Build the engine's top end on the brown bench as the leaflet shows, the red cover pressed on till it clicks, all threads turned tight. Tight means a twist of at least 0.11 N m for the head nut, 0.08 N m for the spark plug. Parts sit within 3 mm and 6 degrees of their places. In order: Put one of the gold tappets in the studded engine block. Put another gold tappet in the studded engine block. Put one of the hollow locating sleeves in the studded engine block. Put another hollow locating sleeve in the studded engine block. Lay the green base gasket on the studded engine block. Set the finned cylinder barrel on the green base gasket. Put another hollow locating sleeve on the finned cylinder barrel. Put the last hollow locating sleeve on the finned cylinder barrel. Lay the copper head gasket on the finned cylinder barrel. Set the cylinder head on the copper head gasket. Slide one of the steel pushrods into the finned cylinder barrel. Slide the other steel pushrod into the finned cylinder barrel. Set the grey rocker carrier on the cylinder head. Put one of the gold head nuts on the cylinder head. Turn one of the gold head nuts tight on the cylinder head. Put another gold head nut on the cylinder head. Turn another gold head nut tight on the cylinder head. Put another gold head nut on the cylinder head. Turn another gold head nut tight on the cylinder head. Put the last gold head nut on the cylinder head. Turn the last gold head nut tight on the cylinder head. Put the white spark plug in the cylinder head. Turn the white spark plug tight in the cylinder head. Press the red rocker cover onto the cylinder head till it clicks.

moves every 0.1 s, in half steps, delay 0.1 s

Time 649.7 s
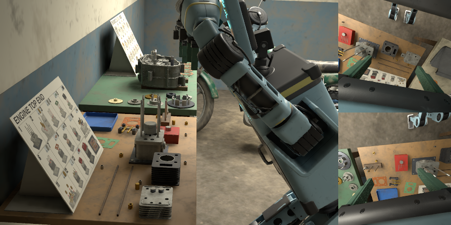C520 R518609727500600500507500400110e593568741 L521592620500600500507500400110e536568551

hold
R500494500e498504507 L500494500e493506503
R502482499e494506519 L502482499e480508510
R502466499e492496524 L503466501e483494513
R501454502501500502500e491484521 L503454501e497470510
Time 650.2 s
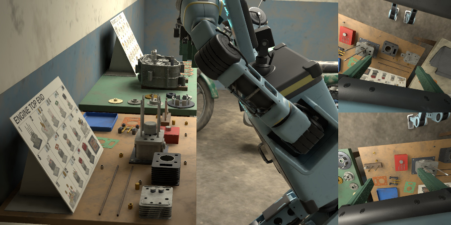C520 R518605727500600500507500400110e592568745 L522587620500600501506501400110e534568553

R501446502e490476514 L502446499499500503500e509454507
R502448499e493470509 L502448499e512454504
R500456500e494468507 L500456500500500500500e510456503
R498462501e496468506 L498462501e507460502
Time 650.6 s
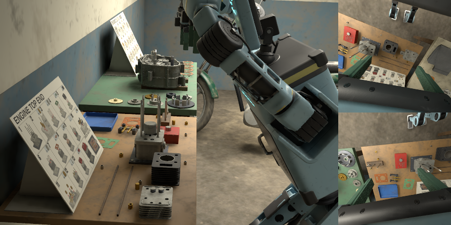C520 R519594727499600501507501400110e591562747 L522576620499600500507500400110e536558554

R500462500e496468506 L498462501e506462500
R500464500e494468507 L500464500e504464500
R497474499e495470508 L497474499e501468497
R496490500499500498500e493484509 L496490500499500498500e498482494
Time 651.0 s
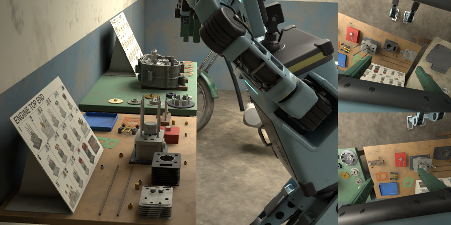C520 R519586727499600500507501400110e590555749 L522568620499600500507500400110e537550554

Re493498505 L496502500
hold
hold
hold
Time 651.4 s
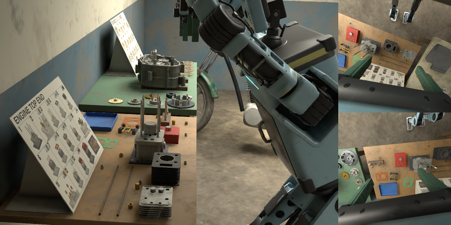C520 R518586727500600500507500400110e589555749 L521569620500600500507500400110e536550554

hold
hold
R501500502
R502500506497504503500
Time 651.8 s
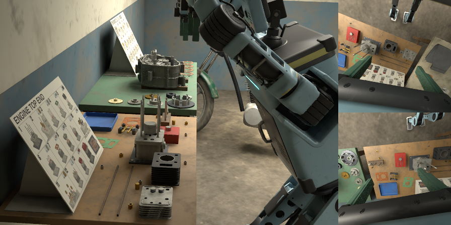C520 R518586727500600500507500400110e589555749 L521569620500600500507500400110e536550554

R503500509495506504500
R506502511495506504500
R504502511494508507500e508532521
R505504513492510507500
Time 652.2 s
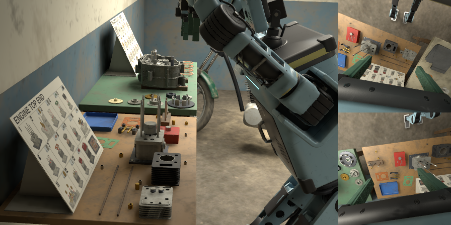C520 R519586730496600496501496400110e591560752 L521569620500600500507500400110e537550553

R506506515490510508500
R503506514488510509500e507548523
R502506512486510509500e505556524
R499508509485510510500e498558522
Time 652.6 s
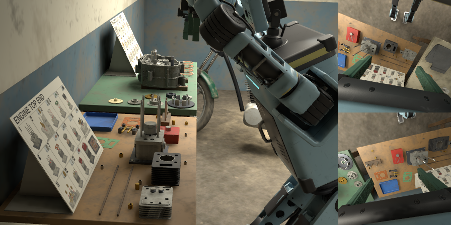C520 R520588733488599487494487401110e592570758 L521569620500600500507500400110e536550553

R496510506485510510500e495562521
R493512503485510510500e485564518
R486512497485508510500e476566515
R481510490483502511500
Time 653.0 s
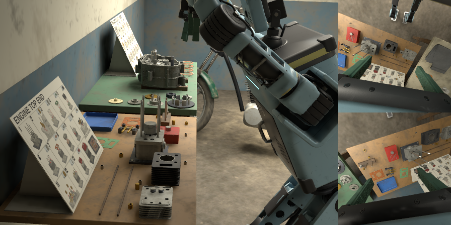C520 R518590733479595476488474404110e589585762 L521569620500600500507500400110e537550553

R478512482485496510500
R476512475486490509500e456556502
R472514466491480510500e451550499
R469516456495468510500
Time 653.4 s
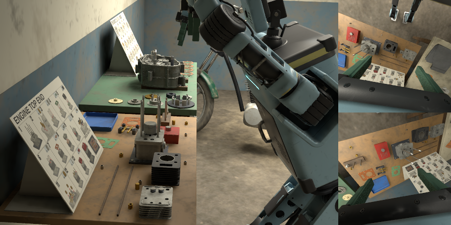C520 R513593728475590465499463407110e579598762 L521569620500600500507500400110e536549553

R465516447499456513500e438532489
R466518438504444516500e441524486
R471518434509436518500e442516483
R474518431511430519500e444506481
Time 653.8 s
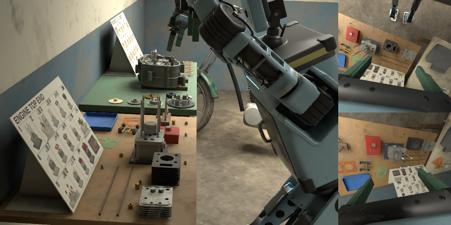C520 R506597714481588458540468414110e566604759 L521569620500600500507500400110e537549553

R478518429513428519500e445500480
R480516430513428519500e444492476
R485512431514428520500e448484475
R490510433516430520500e455478476
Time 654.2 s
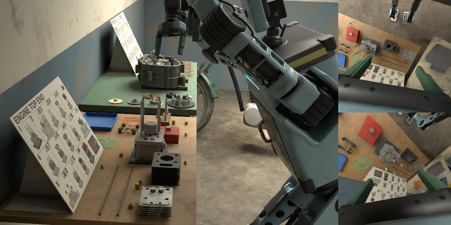C520 R501601699491591459584484448110e553602753 L521569620500600500507500400110e537549553

R493510436515432518500e457476476
R495508440514434516500e458472473
R496506444516436515500e462466474
R498504449516438515500e467464474
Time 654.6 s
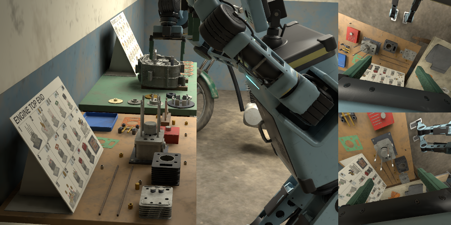C520 R500603685498595468600500495110e544596747 L521569620500600500507500400110e537550554

R500504455518442513500e469466473
R502504461517446511500e474464476
R503506467516450509500e481464477 Le501498497
R503506473516454509500e486464480
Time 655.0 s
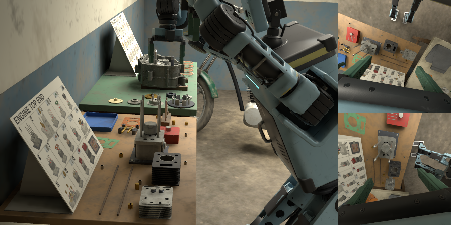C520 R500604676501598481592506538110e538588742 L521569620500600500507500400110e537549553

R504504477515458507500e489466481
R503500480515464505500e489468481
R503502484512470504500e491472482
R502502489510474503500e495476487
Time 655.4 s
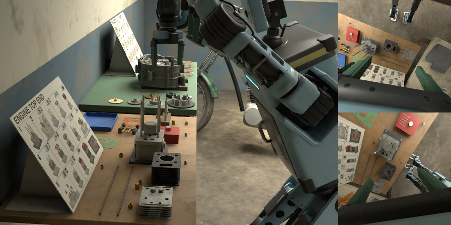C520 R501604671500600492577505563110e536580737 L521569620500600500507500400110e537549553

R502504493509478501500e496482489
R500500496509482501500
R500502496507486502500e497488491 L500500500
R500498496503492501500
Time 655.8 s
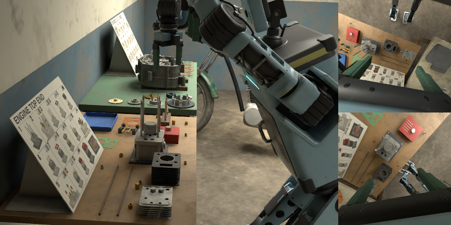C520 R501605670500600499567501574110e535577735 L521569620500600500507500400110e537549553

R502500499502496499500
hold
hold
hold
R477526479504502505460e492484484
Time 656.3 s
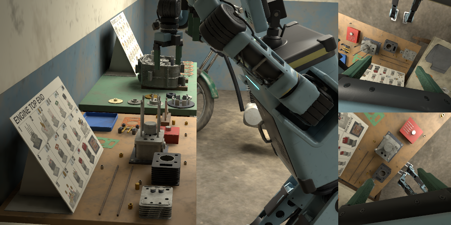C520 R502605670500600500566500575110e535577734 L521569620500600500507500400110e537549554

R454552457509502512460e476482464
R440568443511500513460e457500448
R432578438512500515460e448510436
R431582434513500517460
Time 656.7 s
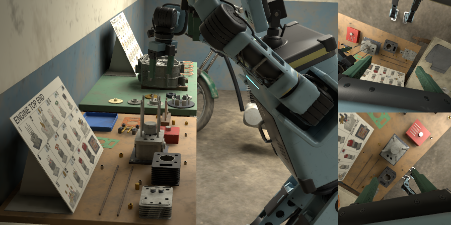C520 R492617660493600506566500575070e527575724 L521569620500600500507500400110e537549554

R436580432513500517467
R443582427514500516500
R452582422515500518500
R463582418513500519500
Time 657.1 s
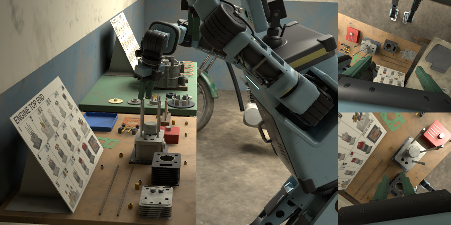C520 R478635645481597517566500575030e516581705 L521569620500600500507500400110e537549554

R475584415513500519500e469530400
R489584412513500517500e476532396
R498580409513500517500e483536387
R504580409514500516500
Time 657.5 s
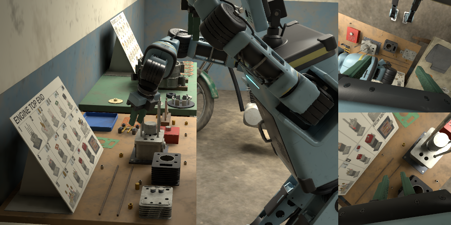C520 R474653626470591527566500575030e510588681 L521569620500600500507500400110e537549553

R507578410513500517500
R508584414513500517500
R507584423510500515500
R505582451505498509500
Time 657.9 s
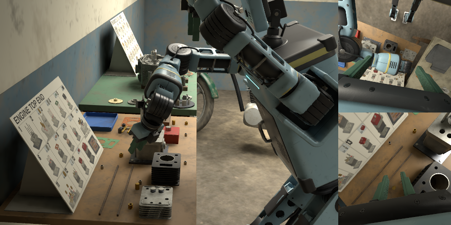C520 R476671607459584536566500575030e513601656 L521569620500600500507500400110e537549553

R504572482
R501544497
hold
R500502500500500500500
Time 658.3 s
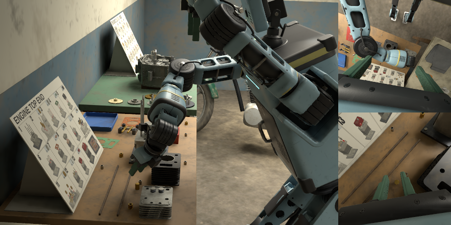C520 R476683603457582537566501575030e514608652 L521569620500600500507500400110e537549553

hold
R500504500
R503520497
R504538494
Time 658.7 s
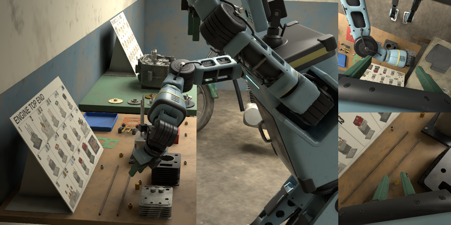C520 R476684603457582537566501575030e515609652 L521569620500600500507500400110e537549553

R502542495
R501536497
R500522500
hold
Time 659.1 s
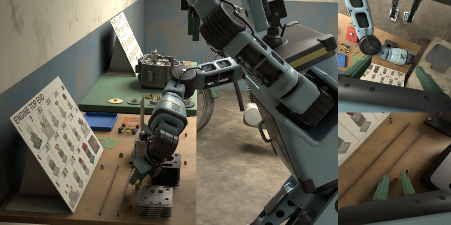C520 R477692602457582537566501575030e516615650 L521569620500600500507500400110e537549553

hold
R501500497500500500470
hold
R500500500
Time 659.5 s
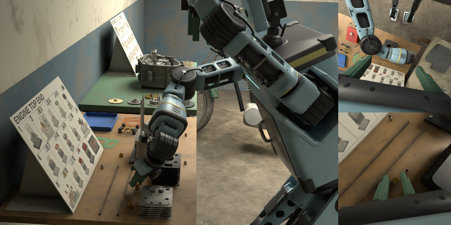C520 R477693601457582537566501575016e516615649 L521569620500600500507500400110e537549553

hold
hold
hold
R501468502
R501438508500502500500
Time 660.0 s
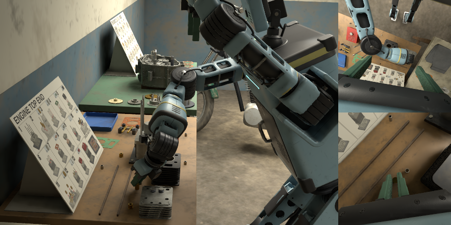C520 R477692602457582537566501575013e516613650 L521569620500600500507500400110e537549553

R502432533500508500500
R505442564500512500500e477450560
R508456591500516500500
R510466607502520499500
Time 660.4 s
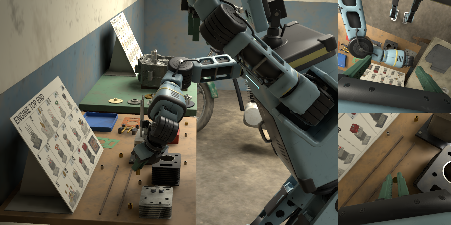C520 R478678611459582539570502571013e511603663 L521569620500600500507500400110e537549553

R510470612502522499500
R510472614500522500500
R510472614500522500500e502472597
R510472614501522497500e509470593
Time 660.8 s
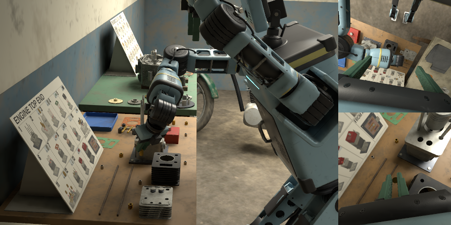C520 R480671636465582545581502559013e510597685 L521569620500600500507500400110e537549553

R510470614501522497500
R510476607502520499500
R508498578500516500500
R505518547500510500500
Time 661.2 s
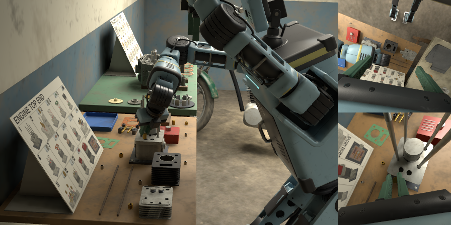C520 R481666659473582550589501546013e513594704 L521569620500600500507500400110e537549553

R501516521502504499500
hold
R500500500
hold
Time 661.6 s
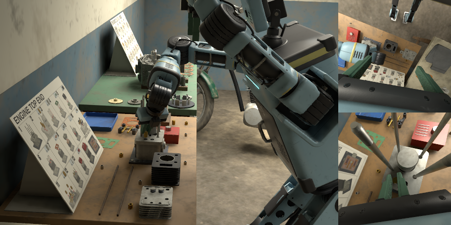C520 R482668664475582551590501543013e514595705 L521569620500600500507500400110e537549553

R500502500
R499506498
R499508498
R499510498
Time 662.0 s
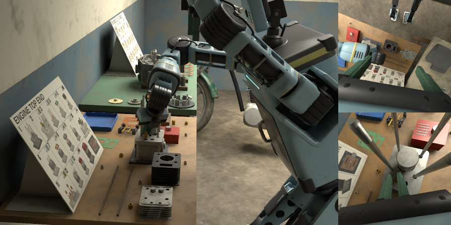C520 R482669663475582551590501543013e514595705 L521569620500600500507500400110e537549553

R500510500
R500510500
R500510500
hold
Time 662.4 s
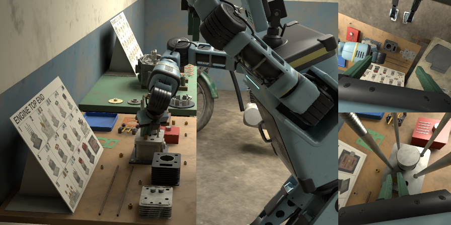C520 R482672663475582551590501543013e513597705 L521569620500600500507500400110e537549553

R500502500
hold
hold
R500508500
R500516500
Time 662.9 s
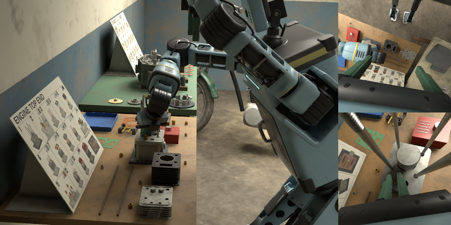C520 R482673663475582551590501543013e513597705 L521569620500600500507500400110e537549553

R500512500
R500504500
hold
hold
R500502500500500500516
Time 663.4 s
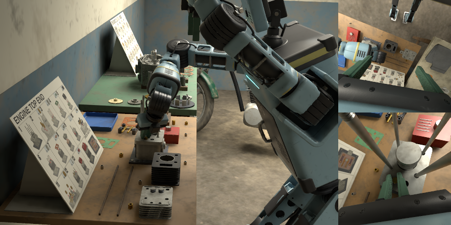C520 R482674663475582551590501543013e513598704 L521569620500600500507500400110e537549553

hold
hold
hold
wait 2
R501462502e503474507
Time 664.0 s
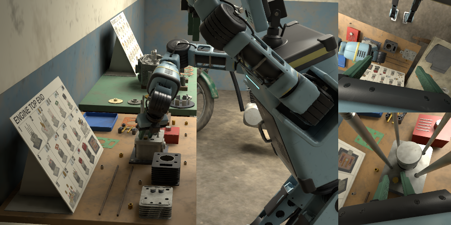C520 R482674663474582551590501543029e513598704 L521569620500600500507500400110e537549553

R501418502e507448512
R500392500e512440515
R500386500e515422507
R500384500e522408500
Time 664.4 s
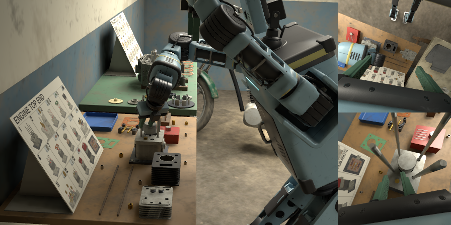C520 R482656664474582551590501543029e516584707 L522568620500600500507500400110e537549553

R502390499e526408495
R500400500e526424497
R500418500e522448500
R500456500
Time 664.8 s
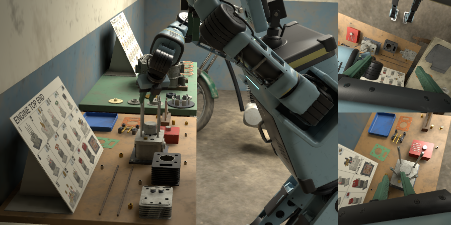C520 R482633663474582551590501544029e521568707 L521569620500600500507500400110e537549554

hold
hold
hold
hold
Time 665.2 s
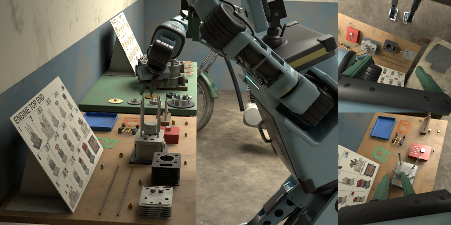C520 R482629663475582551590501543029e521567707 L521569620500600500507500400110e537549553

B499496496
R500500500 B498488489
B497480482
L502500510500500500500 B495474478
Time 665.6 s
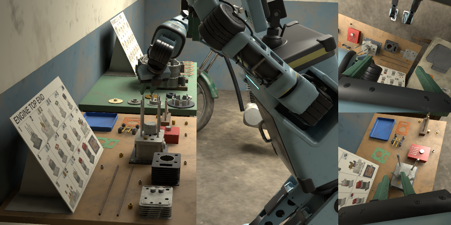C520 R483629669476582552591501541029e524567714 L522569624500600500505500400110e535549560

B494471475
B495470474
B495473476
B496478480
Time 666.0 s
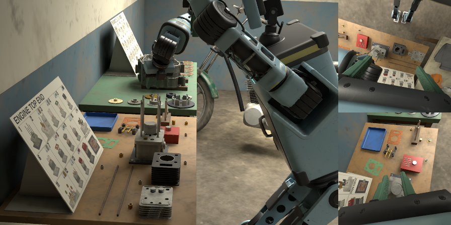C520 R489629693480582553594501534029e534567733 L524568645500600500497500400110e533549579

B497484486
B499492493
hold
hold
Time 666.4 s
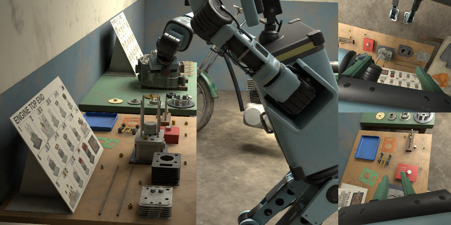C520 R493629704482582554595501531029e537567740 L526569655500600500493500400110e532549586

hold
hold
hold
hold
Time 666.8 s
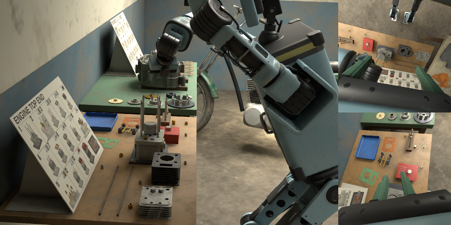C520 R492629702482582554595501531029e537567740 L526569654500600500493500400110e532549586

hold
R508524527503490501500
R518550559503478501500
R524566581503472501500
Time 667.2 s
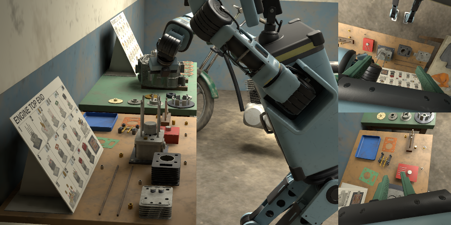C520 R493633706478581554593501536029e540570747 L526569653500600501493501400110e532549586

R525572589505470502500e550534584
R525576589505468502500e559540583
R527576588505468502500e569554587
R528578588503468503500e586578594
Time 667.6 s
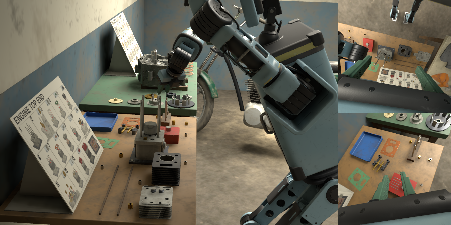C520 R498649726465579550582501557029e553580766 L526568654500600501493501400110e532549586

R527578588503466503500e603594592
R527576590504468505500e619592577 Le499502503
R527574588504468505500e629580559
R528576588504468505500e631560543
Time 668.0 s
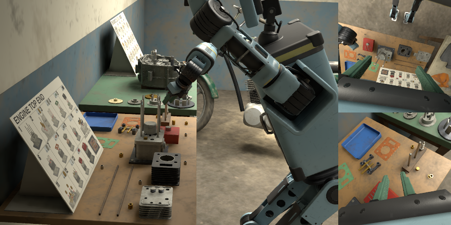C520 R505666746451577542565501576029e578599783 L526568654500600500493500400110e532549586

R527574588504468505500e623540527
R524562574504472505500
R519546557503480503500
R509526531501488502500
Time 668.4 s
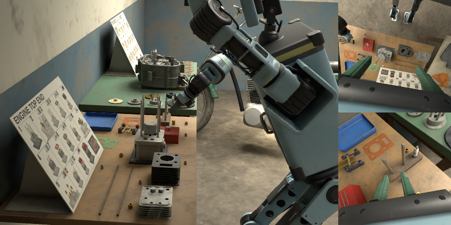C520 R511681764441574532547499588029e599605787 L526569654500600500493500400110e532550586

hold
hold
hold
hold
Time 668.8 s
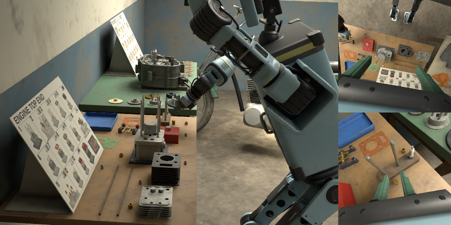C520 R511683766440574530544499590029e601605787 L526569654500600500493500400110e532550586

hold
hold
R497500499
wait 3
R500520500
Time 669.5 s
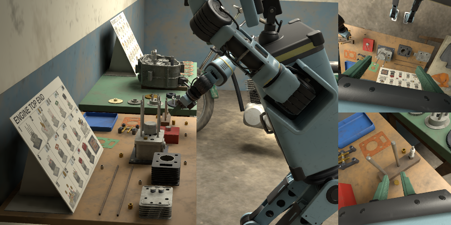C520 R511683766440574530544499590029e600605787 L526569654500600500493500400110e532550586

R499538498497500499500
R499542498
R500534500
R502520499
